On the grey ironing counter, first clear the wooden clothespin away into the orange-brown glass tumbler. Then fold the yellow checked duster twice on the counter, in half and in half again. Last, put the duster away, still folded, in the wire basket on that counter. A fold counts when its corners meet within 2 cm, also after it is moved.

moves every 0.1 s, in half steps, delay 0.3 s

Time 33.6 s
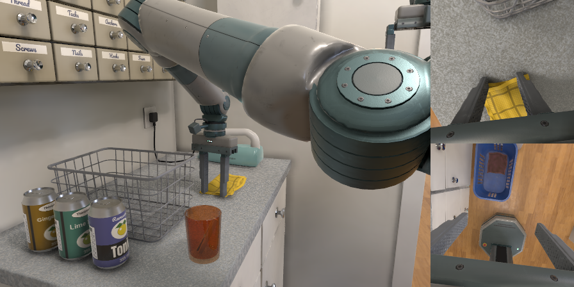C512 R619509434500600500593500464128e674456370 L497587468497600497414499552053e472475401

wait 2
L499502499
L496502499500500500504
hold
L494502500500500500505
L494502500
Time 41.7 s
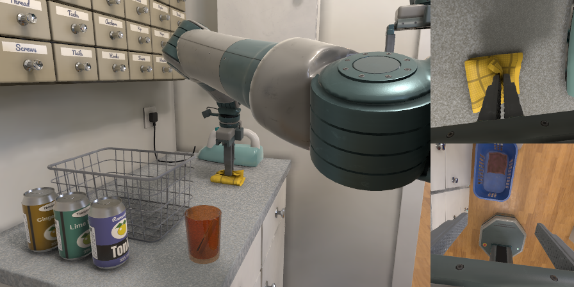C512 R619509434500600500593500464128e674456370 L510583508500598519536483592006e488487417

L501494499
L506486509503500500500
L510478519504500501500
L516478534506500500500e546500522
L519480540504500501500e563498528
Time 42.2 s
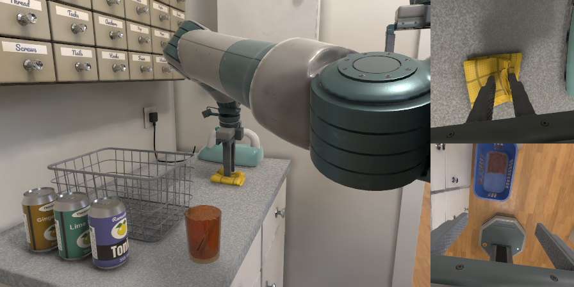C512 R619509434500600500593500464128e674456370 L510583508500598519536483592026e488487417

L512462524501500501500e552484519
L502444490494502500504e520474500
L483448433486504497500e471464475
L467472388479506495503e437466458
L465504381479506495500
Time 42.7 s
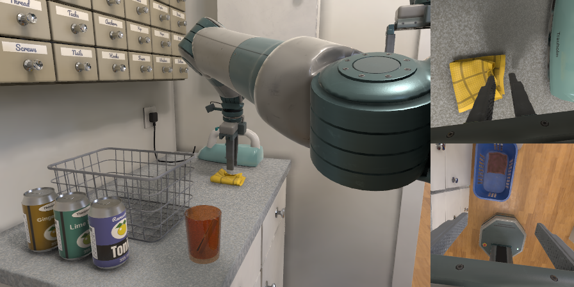C512 R619509435500600500593500464128e674456370 L512578514499598521536481591026e496486420

L472526405482506498500
L487528443
hold
L502504490497500500500
hold
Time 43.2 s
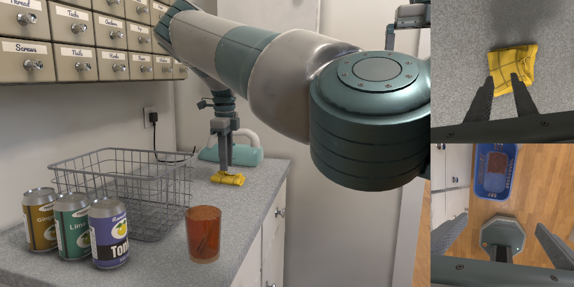C512 R619509434500600500593500464128e674456370 L506576495502600508540492591032e484479412

hold
hold
hold
L503498500501476496500
L504498504500450492500
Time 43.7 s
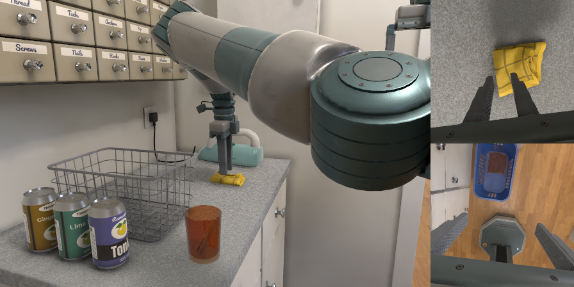C512 R619509434500600500593500464128e674456370 L506577494502600507540493592032e484479412

L507498507502426487500
L507498510502414484497
L507500510502410484500
L507500510502408484500e517490506
L508498511502408484500e520488506
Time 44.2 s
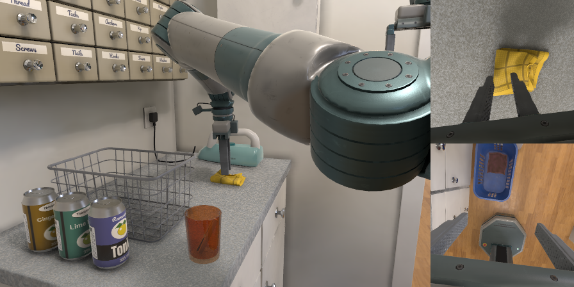C512 R619509434500600500593500464128e674456370 L507578495505600508512491599032e484479412

L507498513503408486500
L505498511502408484500
L505498511502410484500
L504502510500410486497
L504504513502416487500e515500510
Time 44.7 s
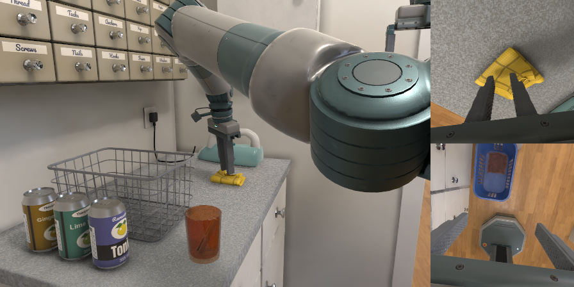C512 R619509434500600500593500464128e674456370 L508578499509599514446493584029e486477412

L507516516502436490500
L508528520502460493500
L511532523
L514524529
L515514533
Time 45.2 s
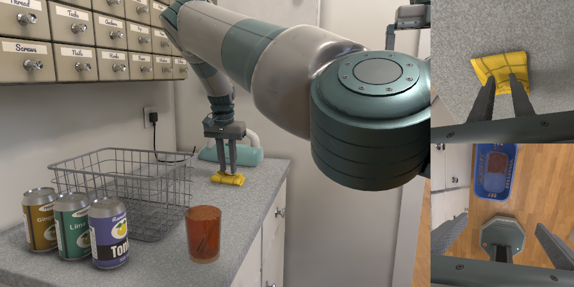C512 R619509434500600500593500464128e674456370 L509580502508598520409499540026e488474413

L515506533
L516500534
L516500531
L512502521
L507506510
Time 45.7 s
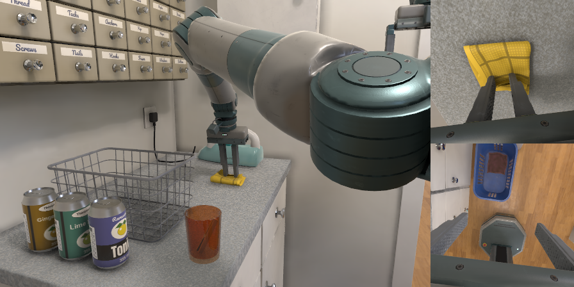C512 R619509434500600500593500464128e674456370 L512585509508597521407500536026e493481418

L501506501
L500506497
hold
hold
hold
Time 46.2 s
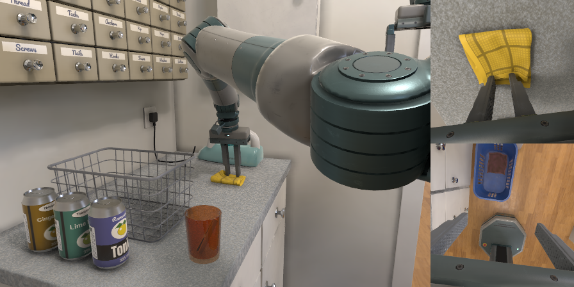C512 R619509434500600500593500464128e674456370 L513586513508597521407500536026e497485421

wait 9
L500498497
L499478496
L499456493500504503500
L496446484500526506500
L495450472500552508503
L491468464498576513500
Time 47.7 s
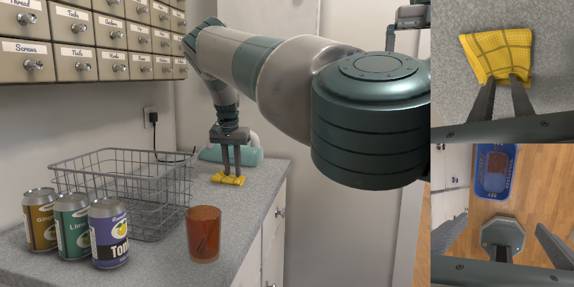C512 R619509434500600500593500464128e674456370 L513586513508597521407500536026e497485421

L489482460498588516500
L487492460498594516500
L487496460498596516500
L488496459498596516500
L488496459498596516500
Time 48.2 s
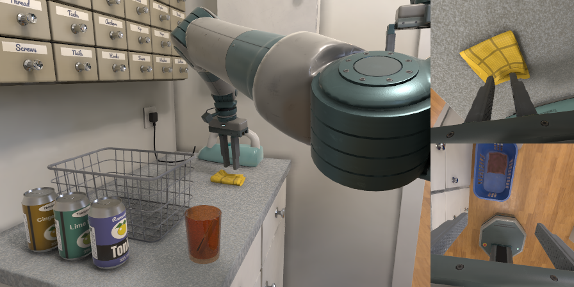C512 R619509434500600500593500464128e674456370 L512578508509598517427495568029e492482417

L487494457498596516500
L485494459498596516503e487502493
L485494462498590516500
L489494466500580514500
L493496476498554510500
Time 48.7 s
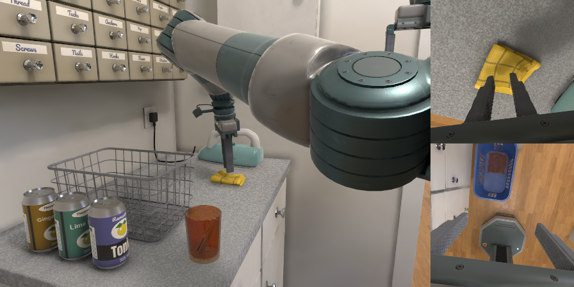C512 R619509434500600500593500464128e674456370 L509577500507599510489491599029e485483414

hold
hold
L501498496500502500500
hold
hold
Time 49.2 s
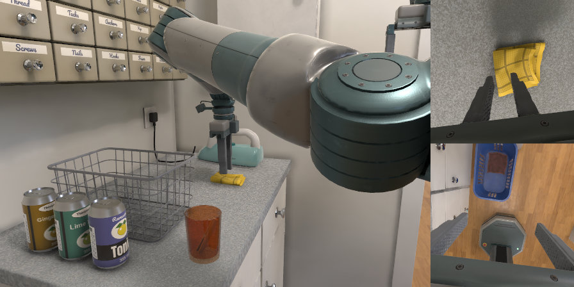C512 R619509434500600500593500464128e674456370 L506577495503600507539493592032e482482412

hold
hold
hold
L504516496
L507536496500498500500
L506550494
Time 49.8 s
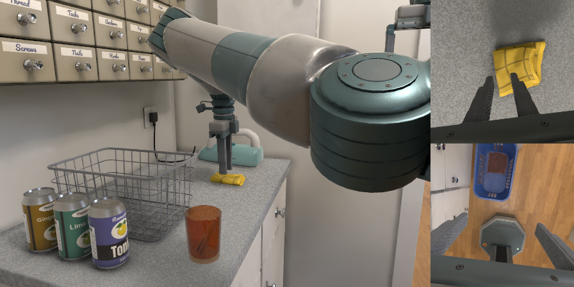C512 R619509434500600500593500464128e674456370 L506577494503600506540493592032e482482412

L506548494
L504538496
L503524497
L503512500
L503502503501500501493
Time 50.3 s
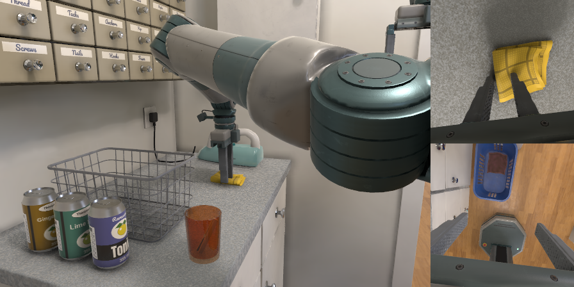C512 R619509434500600500593500464128e674456370 L507586494503600506539493592032e483486413

L504502504
L504502507500500500491
L504502504
L504502504500500500490
L504504504500500500490
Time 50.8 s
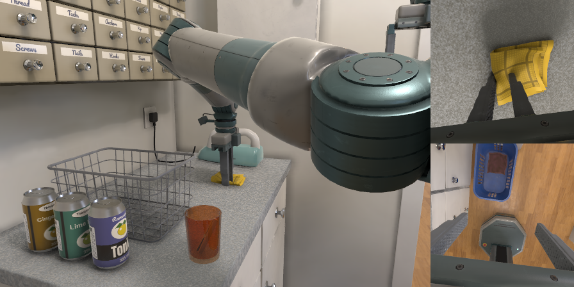C512 R619509434500600500593500464128e674456370 L508587495502600507539493592020e484487414

L503504506500500500497
L503502506
L503500506
L503498503
L501492501
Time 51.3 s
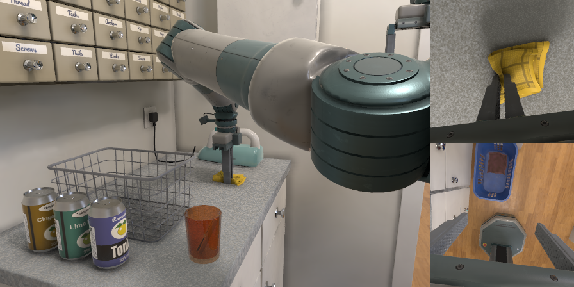C512 R619509434500600500593500464128e674456370 L509587497503600507539493592008e485488415

L504476501
L504456504
L506436506
L504424504500500500495
L504412501
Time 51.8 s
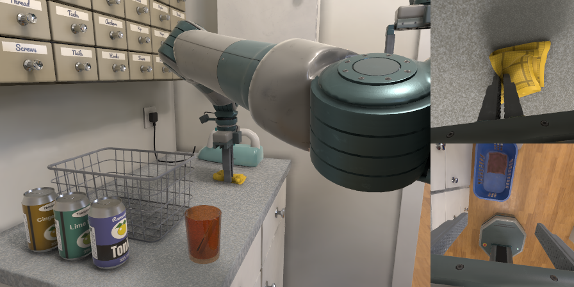C512 R619509434500600500593500464128e674456370 L509585498503600507539493592006e486488416

L501402499
L501394496
L500392494
L502404493
L500420494
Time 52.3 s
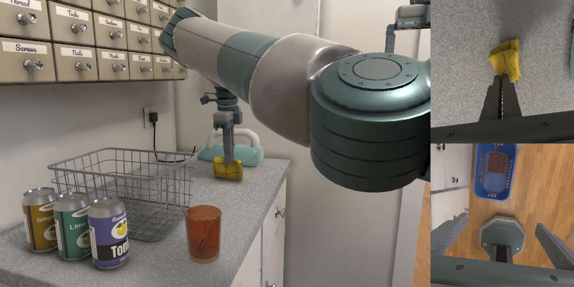C512 R619509434500600500593500464128e674456370 L510568499503600507539493592004e487481414

L500450494
hold
L501492496
hold
hold
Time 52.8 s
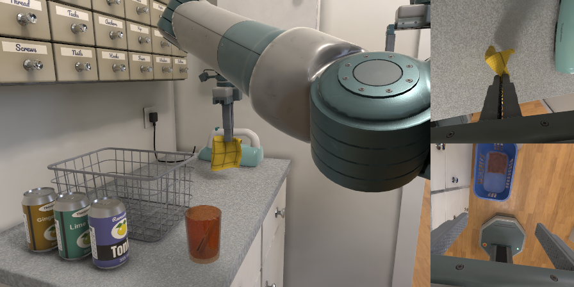C512 R619509434500600500593500464128e674456370 L509552499503600507539493592004e487474412

L501496496
hold
hold
hold
hold
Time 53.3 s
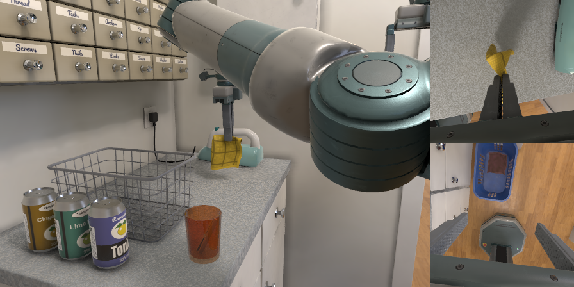C512 R619509434500600500593500464128e674456370 L510552499503600507539493592004e487474411

hold
hold
hold
hold
hold
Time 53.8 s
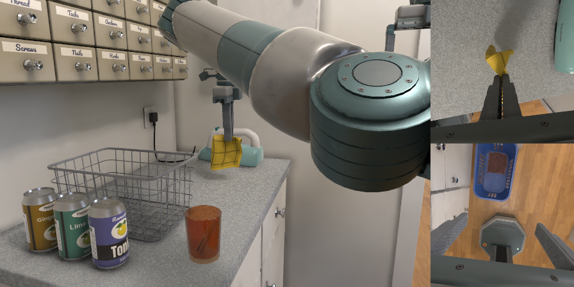C512 R619509434500600500593500464128e674456370 L509552499503600507539493592004e487474411

hold
L500492494501498501500
L490472484503486503500
L479446470507470504500e481460469
L467418451510454504500e464440446
L459398440513444504500
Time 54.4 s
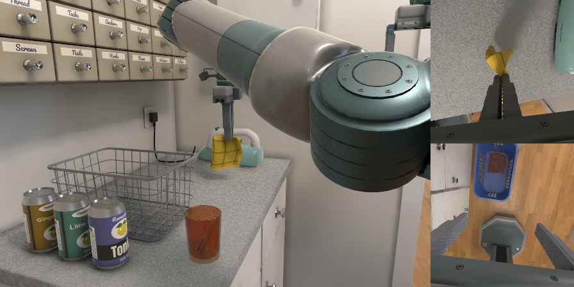C512 R619509434500600500593500464128e674456370 L509551499503600507538493592004e487474411

L453388434514438506500
L450388431513436507500
L447394428513434507500
L441404421513432507500
L429426410515432507500
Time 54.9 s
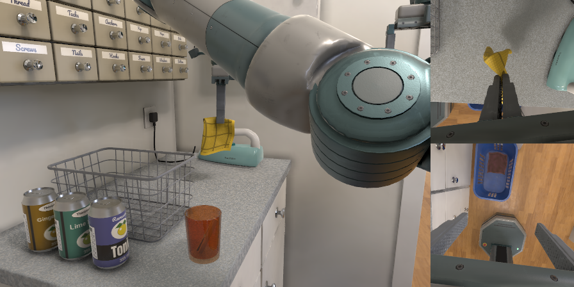C512 R619509434500600500593500464128e674456370 L502533489496599515504485599003e478462399

L421450398513434507500
L416476390513436507500e442484409
L413492387511438506500e444494410
L413502387513438507500
L413506387511440506500
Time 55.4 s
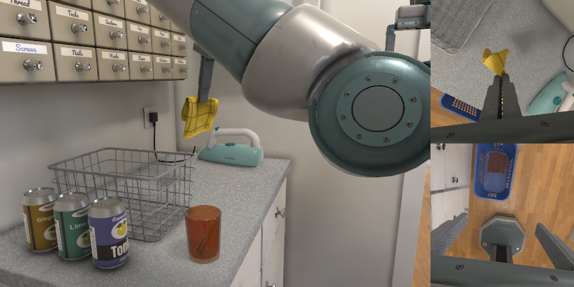C512 R619509434500600500593500464128e674456370 L488517471482596521459474587003e468452380

L414506385511440506500
L413508387511442506500
L408516397511444509500e467504420
L407528412510450510500e476504432
L408542442508462511500
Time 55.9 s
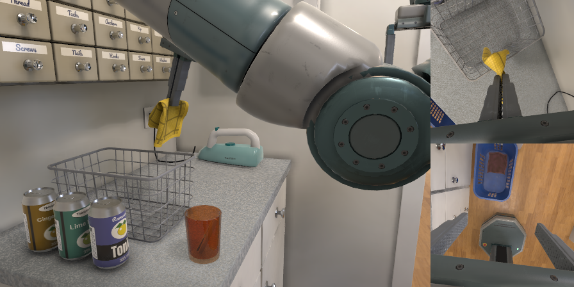C512 R619509434500600500593500464128e674456370 L469518448470593520428464559003e455453359

L413556470505476511500
L419564497505486511500
L426570513505494511500
L429570521505498511500
L430568523504500513500
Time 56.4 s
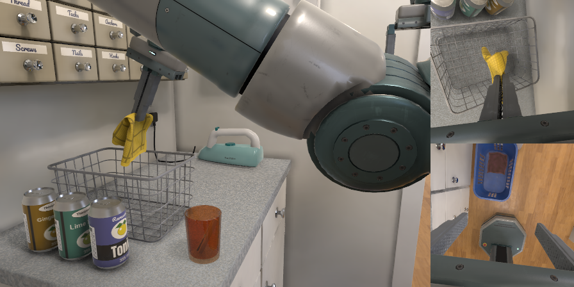C512 R619509434500600500593500464128e674456370 L450526435459590516417456533003e449455345

L432568521504500513500
L433568523505500511500
L437568522504500510500
L446566519504500507500
L476558507501500501500
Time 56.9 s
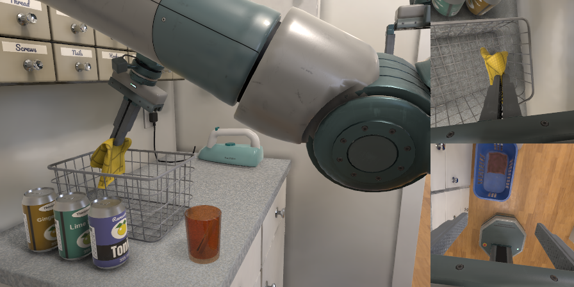C512 R619509434500600500593500464128e674456370 L435542440452586518420448530003e445462348

L509550492499500496500
L534540484497500491500
L544536480496500487500
L546536481495500486500
L543538481495500483500
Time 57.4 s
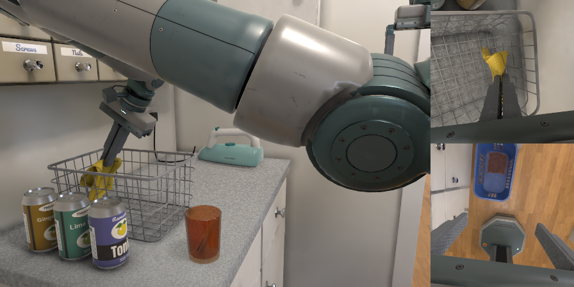C512 R619509434500600500593500464128e674456370 L429555442450585519421447530003e442469351

L544542482492500480500
L543542481492500477500
L543544481491500476500
L543542481491500473500
L543544481491500473500
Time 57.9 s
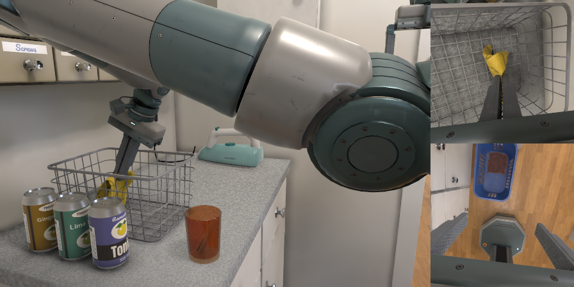C512 R619509434500600500593500464128e674456370 L439565439462591514415459532003e441474352

L541544482491500473500
L538546482491500473500
L537548484489500474500
L536548485491500476500
L531542486492500477500
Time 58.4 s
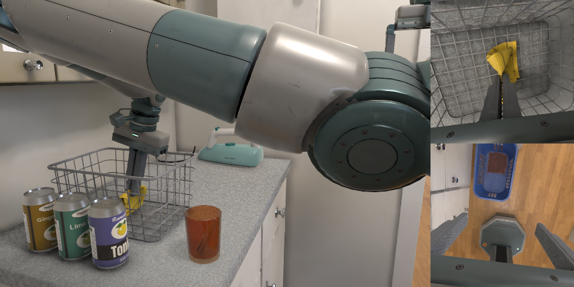C512 R619509434500600500593500464128e674456370 L446574436478597508409477535003e440478353

L521528490
L510512493497500491500
L504502496
hold
hold
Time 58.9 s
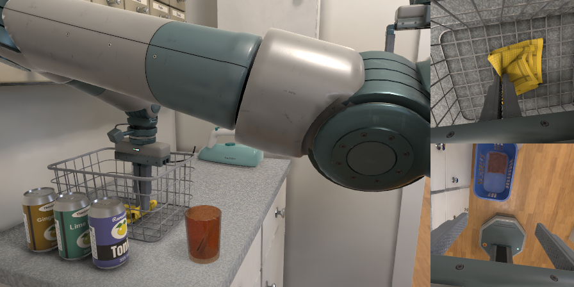C512 R619509434500600500593500464128e674456370 L452583434494600502407493535003e438483354

hold
L500498497500500500523
hold
hold
hold
L504488496
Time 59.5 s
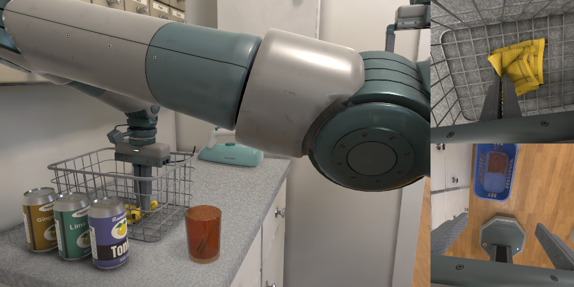C512 R619509434500600500593500464128e674456370 L453583433494600502407494536027e438484354

L510474493
L516456490
L520442489
L519434490
L517432492
L513446493
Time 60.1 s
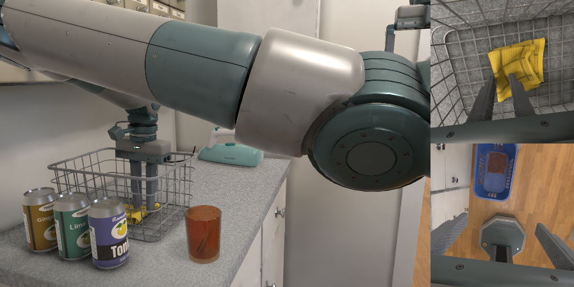C512 R619509434500600500593500464128e674456370 L454580433495600502407494536026e438482354

L509466494
hold
hold
hold
L483502494490522501503
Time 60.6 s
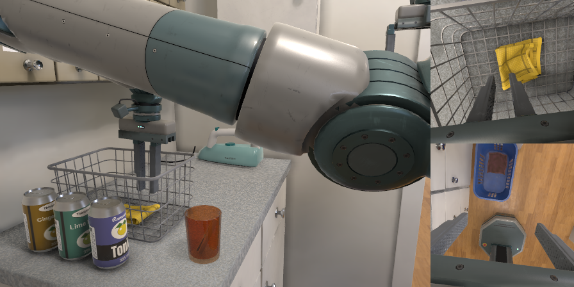C512 R619509434500600500593500464128e674456370 L457569432494600502407494536026e439478351

L466508491482546504508
L449514488473568504500
L442516486469580505504
L435514485466586505500
L434514483466586505504
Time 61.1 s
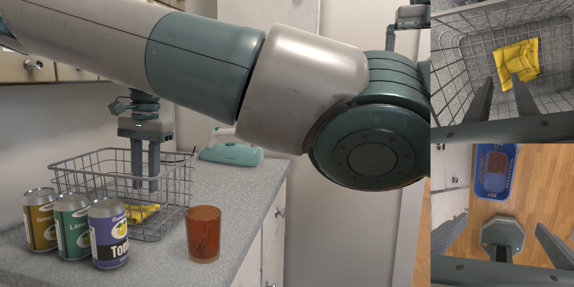C512 R619509434500600500593500464128e674456370 L455569431494600498411495545034e439479352

L439512486469580505500
L446510488473570507500
L466506491483548505500
hold
L496498496
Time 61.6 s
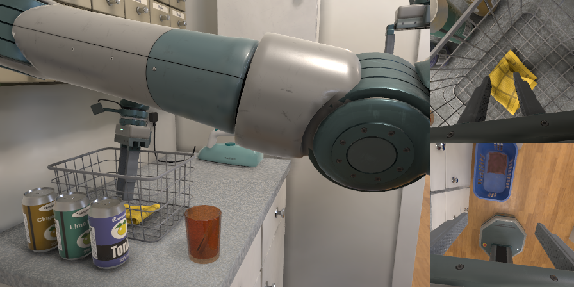C512 R619509434500600500593500464128e674456370 L440573429483597480456511589042e439488360

L499498496499502501500
hold
L500498497500500500500
hold
L500504494503500500494
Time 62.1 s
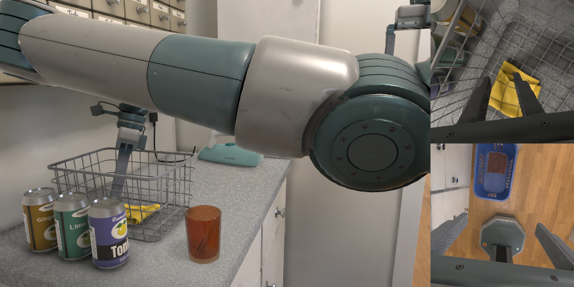C512 R619509434500600500593500464128e674456370 L437573428478595477471516594042e439489361

L500516489504500501500
L499526484504500501500
L499532484504500501500
L499532487
L500528492503500500500
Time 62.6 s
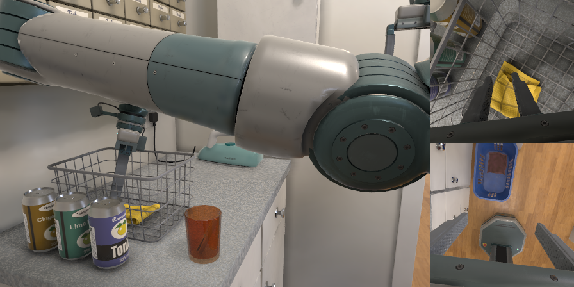C512 R619509434500600500593500464128e674456370 L437575428478595478471515594036e439488360

L500522497503500500497
L499512501
L499504504500500500492
L497500506
L498498507500500500492
